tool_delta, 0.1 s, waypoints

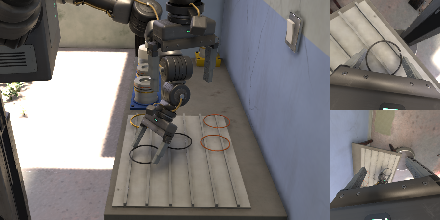R 40 291 670, 0 100 0, -90 0 -43, 110. L -50 659 944, -44 82 -36, -63 0 78, 99. Base. Camera 700, 1 47 88, 100 -2 0

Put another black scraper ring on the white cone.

R498499499500500500500 L477556458511501484498 B500500500
